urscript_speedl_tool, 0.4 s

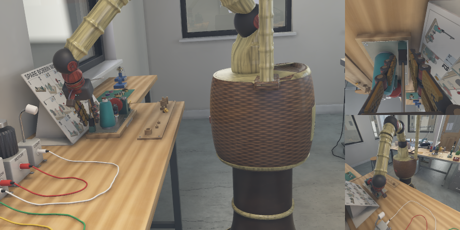R -334 396 1412, 7 85 52, -99 1 12, 29. Base. Camera 471, -2 28 96, 100 7 0

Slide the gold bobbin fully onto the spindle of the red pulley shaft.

speedl(in_tool([0.000, 0.000, 0.000, 0.00, 0.00, 0.00]), a=5)
rq_move(189)
set_base([0.000, 0.000, 0.000])
